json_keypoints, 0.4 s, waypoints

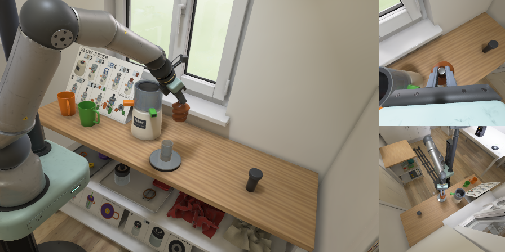R 302 513 290, 29 53 -80, 88 -47 0, 17. Camera 656 -303 749, -29 79 -54, 89 43 14
{"arm": {"points": [267.1, 449.4, 385.3, 285.2, 522.2, 289.8, 317.9, 504.8, 289.9]}}

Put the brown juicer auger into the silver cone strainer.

{"arm": {"points": [166.1, 486.2, 462.8, 176.6, 559.2, 367.6, 195.8, 553.7, 367.6]}}
